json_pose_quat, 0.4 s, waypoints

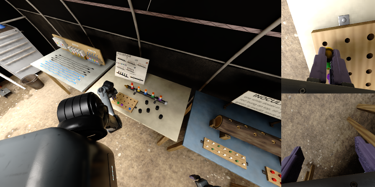R 468 -163 925, 0 0 -100, 0 100 0, 94. L 66 641 900, 0 0 -100, 90 43 0, 12. Base. Head 73 55. Camera 180 69 1720, 16 55 -82, 96 -29 0
{"right": {"position": [0.468, -0.163, 0.925], "rotation": [0.000, 0.000, -1.000, 0.000], "gripper": 0.094}, "left": {"position": [0.066, 0.641, 0.900], "rotation": [0.001, -0.533, -0.846, -0.001], "gripper": 0.012}, "base": [0.000, 0.000, 0.000], "head": [1.282, 0.958]}

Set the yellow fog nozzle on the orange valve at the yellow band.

{"right": {"position": [0.469, -0.163, 0.925]}, "left": {"position": [0.191, 0.663, 0.967], "rotation": [0.001, -0.533, -0.846, 0.000], "gripper": 0.000}}
